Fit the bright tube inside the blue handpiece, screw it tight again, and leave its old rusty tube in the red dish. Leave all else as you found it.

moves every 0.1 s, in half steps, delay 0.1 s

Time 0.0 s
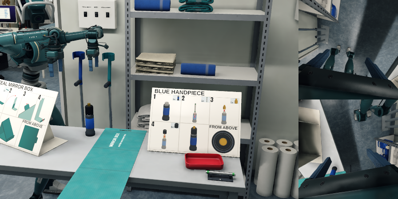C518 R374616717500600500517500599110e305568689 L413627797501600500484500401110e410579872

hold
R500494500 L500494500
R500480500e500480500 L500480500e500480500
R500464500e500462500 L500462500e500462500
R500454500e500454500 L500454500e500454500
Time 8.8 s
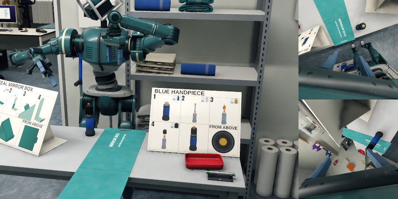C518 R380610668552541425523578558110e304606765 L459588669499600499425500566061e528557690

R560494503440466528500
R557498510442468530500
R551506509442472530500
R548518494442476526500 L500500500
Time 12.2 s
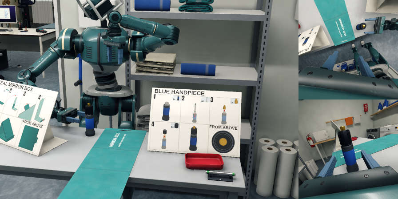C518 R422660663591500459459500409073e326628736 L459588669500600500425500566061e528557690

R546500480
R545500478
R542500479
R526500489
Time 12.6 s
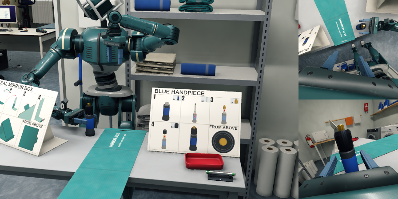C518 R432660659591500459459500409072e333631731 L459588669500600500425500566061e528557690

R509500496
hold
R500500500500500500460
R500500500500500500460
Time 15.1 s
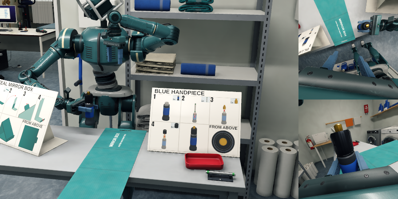C518 R435645657591500459459500409042e330626728 L459588669500600500425500566061e528557690

R441496522500508500500e457490545 L426530507
R424498529500510500500e451490560 L405538509
R423498531500510500500e454490563 L403538507
R425496531500510500500e456486563 L403536507
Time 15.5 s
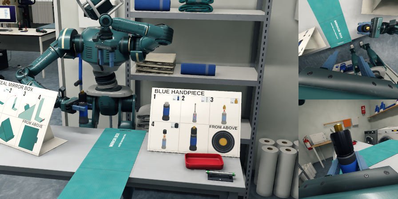C518 R425645661589500454454500411042e323624735 L446593670500600500425500566061e518556685

R426496529498510500500e460482564 L405536507
R426496529498510500500e464480563 L405538507
R430498528500510500500e469478557 L405538507
R458498517e481486535 L405538507
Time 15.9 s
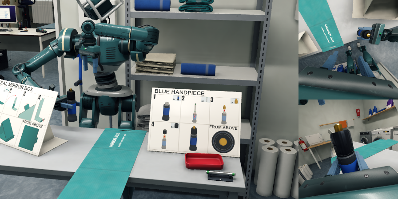C518 R409645667585500448448500415042e314621749 L426601672500600500425500566061e500557680

R485498505500502500500e494494511 L405536507
L408538506
L414540505
L438542505
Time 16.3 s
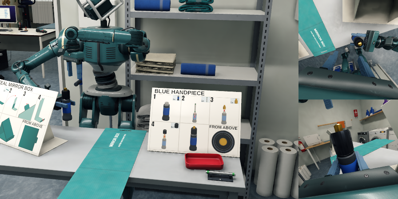C518 R403645669584500445445500416042e312619754 L404610673500600500425500566061e476562680

L467544502
L488546500
L496542499
L500528500
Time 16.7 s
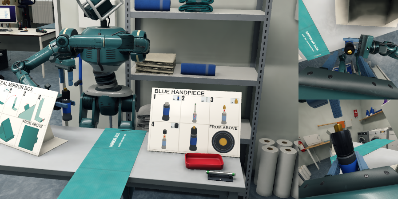C518 R403645669584500445445500416042e312619754 L397619673500600500425500566061e472567680

L502512500
L502504500
hold
hold
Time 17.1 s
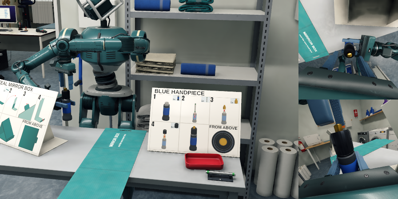C518 R403645669584500445445500416042e312619754 L397622673500600500425500566061e472567679

hold
L496518501500500500494
L492538501
L492550499
L498546500
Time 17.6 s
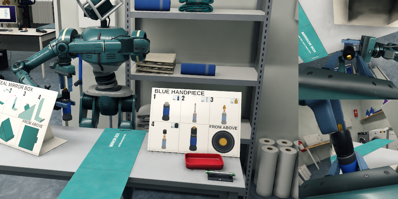C518 R403645669584500445445500416042e312619754 L396626673500600500425500566055e471569679

L500530502
hold
hold
L500498500500500500460
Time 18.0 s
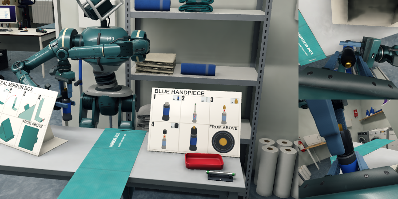C518 R403645669584500445445500416042e312619754 L395633673500600500425500566055e471573679

L500498500500500500460
L500498500500500500460
L500500500500500500460
L500500500500500500461
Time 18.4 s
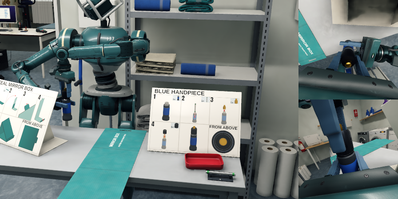C518 R403645669584500445445500416042e312619754 L395633673500600500425500566039e471573679

hold
hold
hold
L500500500500456500500
L500500500500412500500
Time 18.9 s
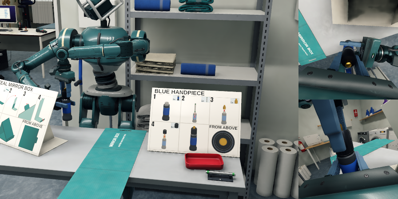C518 R403645669584500446446500416042e312619753 L395633673500600500418500558038e471573679

R500496500 L500500500500392500500e500486502
L500500500500390500500
L500500502500390498500
L500500500500390498500
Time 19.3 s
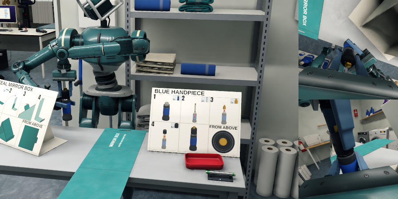C518 R403645669584500445445500416042e312619754 L395632673500600500402500482038e470570679

L500500500500390498500
L502500500500392498500
L502500502498392498500
L502500502500390498500e495480505
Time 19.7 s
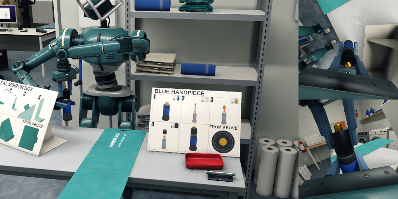C518 R403645669584500445445501416042e312619754 L395632673499600500436500424038e470569680

L500500500500390498500
L500500500500392498500
L502500502500392498500
L502500502500390498500
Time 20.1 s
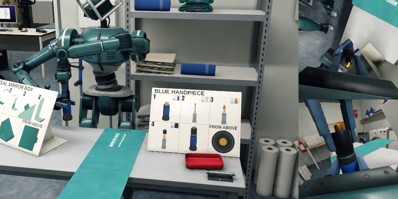C518 R403645669584500445445501416042e312619754 L395632673499600499519500402038e470564681

L502500502502390498500
L500500502502392498500
L500500502502392498500
L500500502502390498500
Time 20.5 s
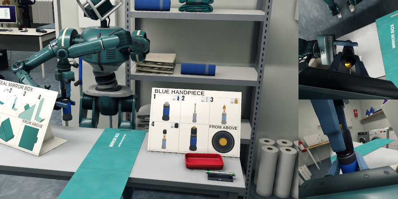C518 R403645669584500445445501416042e311619754 L395632673500600499578500437038e469562682

L500500502502390498500
L500500502502390498500
L499500504502392500500e492476511
L499500504502392500500
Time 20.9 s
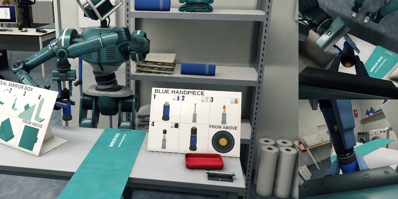C518 R403645669584500445445501416042e311619754 L395632673500600499598500522038e467557684

L499500504502392500500
L500500502502390498500
L500500502502390498500
L500500502502398500500
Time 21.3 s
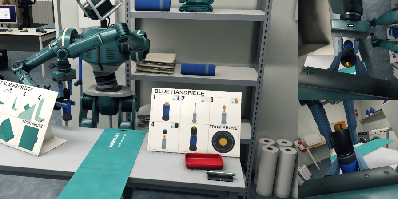C518 R403645669584500445445501416042e311619754 L395632673500600500561500579038e466554686

L500500502500436500500
L500500502500476500500
R502498500
L500500502502500500500
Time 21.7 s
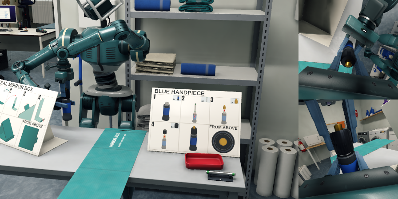C518 R403645669584500445445500416042e311619754 L395632673500600499527501596038e465551687

L500500502502500500514
hold
hold
hold
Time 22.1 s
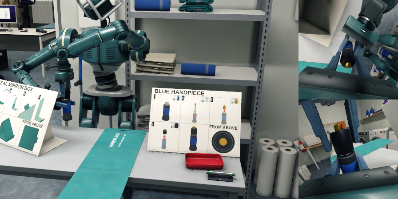C518 R403645669584500445445500416042e312619754 L395632674500600500526500596051e464551687

L500498500500508500500
L500498500500546500500
L500500500500586500500
L502502500500606500500
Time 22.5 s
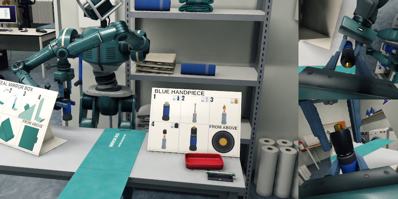C518 R403645669584500445445500416042e312619754 L395632674500600500547500588052e465552687

L502500500500608502500
L502500500500610502500
L500500500500610500500
L500500500500610500500
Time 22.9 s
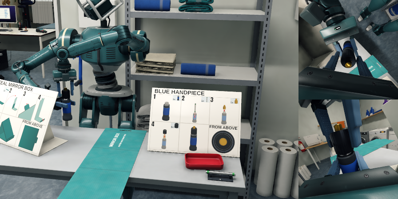C518 R403645669584500445445500416042e312619754 L395632673500600500598500519052e467558683

L500500500500610500500
L500500500500610502500
L500500500500610502500
L500500500500610500500
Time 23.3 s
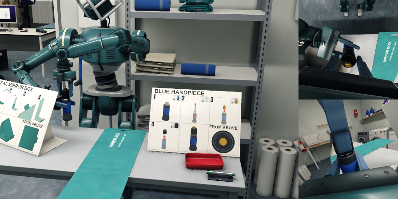C518 R403645669584500445445500416042e312619754 L395632673500600500582500442052e469562682

L500500500500610500500e500508498
L500500502500608502500
L500500502500610502500
L502500500500610500500
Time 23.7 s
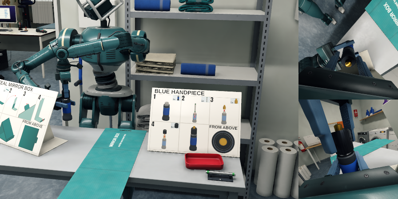C518 R403645669584500445445500416042e312619754 L395632674500600500515500401052e469565681

L500498498500610500500
L500500500500610500500
L500500500500610502500
L502500502500608502500
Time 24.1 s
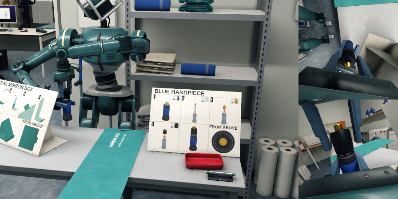C518 R403645669584500445445500416042e311619754 L395632673500600500448500415052e470567680

L500500502500610500500
L500500502500610500500
L500500500500610500500
L500500500500610500500
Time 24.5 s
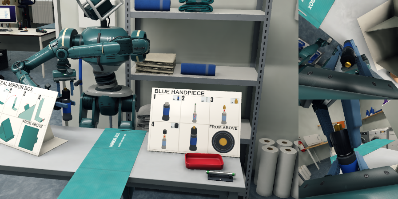C518 R403645669584500445445500416042e311619754 L395632673500600500401500488052e470571679

L500500500500610500500
L500500500500612500500
L500500500500610500500
L502500500500610500500e500500500
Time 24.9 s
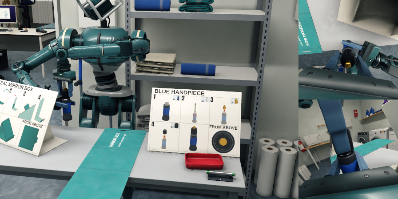C518 R403645669584500445445500416042e311619754 L395632673500600500422500563052e470573679

L502500502500602500500
L500498502500564500500
L500500500500524500500
L500500500500504500500
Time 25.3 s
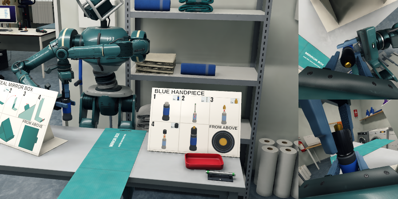C518 R403645669584500445445500416042e311619754 L395632673500600500461500592052e470573679

L500500500500500500460
L500500502500500500460
L500500500500500500460
hold
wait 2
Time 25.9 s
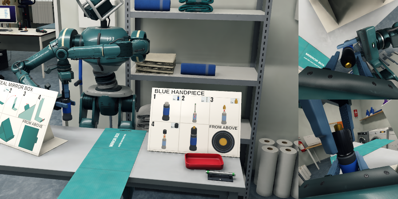C518 R403645669584500445445500416042e311619754 L395632673500600500461500592052e470573679

L500498502500500500460
L500498502500500500461
L500498502500492500500
L500500502500456500500
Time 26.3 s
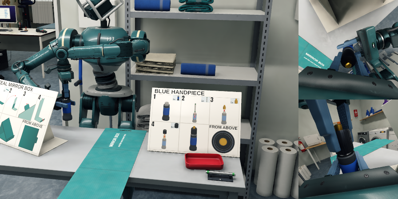C518 R403645669584500445445500416042e311619754 L395632673500600500461500592038e470573679

L500500500500416500500
L500498500500394500500
L500498500500390500500
L500498502500390500500
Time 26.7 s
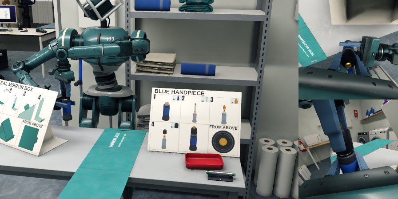C518 R403645669584500445445500416042e311619754 L395632673500600500421500562038e470572679

L502498502500390500500
L500498502500390498500
L500498500500390498500
L500500502500390498500
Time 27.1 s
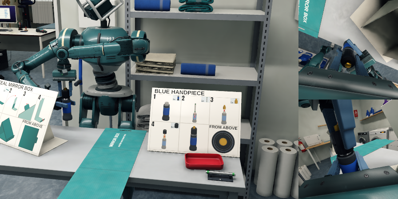C518 R403645669584500445445500416042e311619754 L395632673500600500401500486038e470571679

L502500502500390498500e497482504
L502498502500390498500
L500498502500390498500
L500498502500390498500
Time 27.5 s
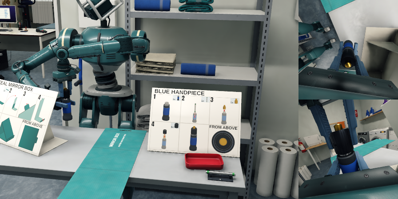C518 R403645669584500445445501416042e312619754 L395632673500600500449499414038e470567680

L500498502502390498500
L500498502502390500500
L500498502502390500500
L500498502502390498500
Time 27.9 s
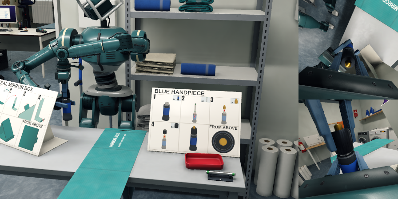C518 R403645669584500445445501416042e311619754 L395632673500600499527499404038e470565681

L500498502502388498500e495482507
L500498500502390500500
L500498502502390500500
L500498502502390500500
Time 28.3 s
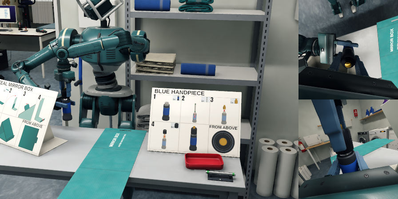C518 R403645669584501445445501416042e311619754 L395632673500600500588500452038e469561682

L500498502502390498500
L500498500502390498500
L500498500500390500500e492476511
L500498500500390500500
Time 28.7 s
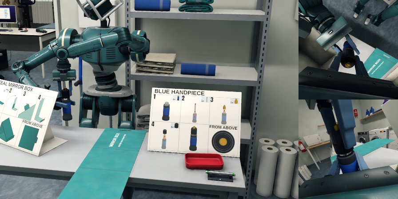C518 R403645669584500445445501416042e311619754 L395632673500600500595500530038e467557684

L500498502500390500500
L500498502502390500500
L500498500502398500500
L500498500502434500500
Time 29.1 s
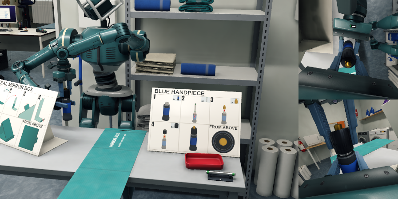C518 R403645669584500445445500416042e311619754 L395632673500600499554501584038e466553686

L500498502500474500500
hold
hold
hold
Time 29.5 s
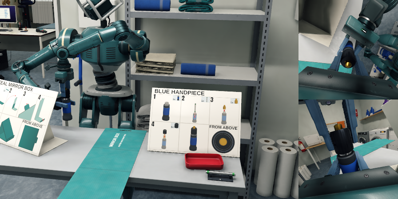C518 R403645669584500445445500416042e311619754 L395632673500600499526501596038e465551687

L500498500
L500498500502500500514
hold
hold
hold
